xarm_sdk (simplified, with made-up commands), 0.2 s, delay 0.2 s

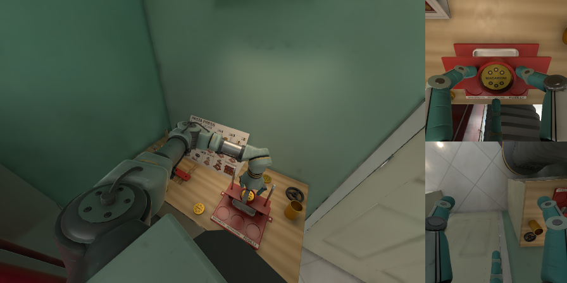R 399 -289 338, 0 0 -100, 37 93 0, 142, tips 0 -82 147, 71 41 147, -71 41 147. L 467 186 127, 1 1 -100, 67 -74 0, 76, tips 0 46 146, 39 -22 146, -41 -24 146. Base. Head 44 39. Camera 88 58 743, 56 53 -64, 69 -72 0
right.set_servo_cartesian([399.4, -288.9, 338.1, -179.9, -0.2, 158.2])
right.set_gripper_position(850)
right.move_thumb(0.0, -81.8, 146.7)
right.move_index(70.7, 40.8, 146.7)
right.move_middle(-70.7, 40.8, 146.7)
left.set_servo_cartesian([467.0, 186.5, 126.9, 180.0, -0.6, 41.9])
left.set_gripper_position(456)
left.move_thumb(0.0, 45.6, 146.4)
left.move_index(38.9, -22.5, 146.1)
left.move_middle(-41.3, -23.9, 146.0)
base.move(0.0, 0.0, 0.0)
head.move(43.6, 39.4)

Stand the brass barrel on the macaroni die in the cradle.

right.set_servo_cartesian([399.6, -288.9, 338.0, -179.9, -0.2, 158.2])
left.set_servo_cartesian([470.8, 186.0, 159.9, 180.0, -0.6, 41.9])
left.set_gripper_position(465)
left.move_thumb(0.0, 46.0, 146.3)
left.move_index(39.6, -23.2, 146.1)
left.move_middle(-41.5, -24.0, 146.0)
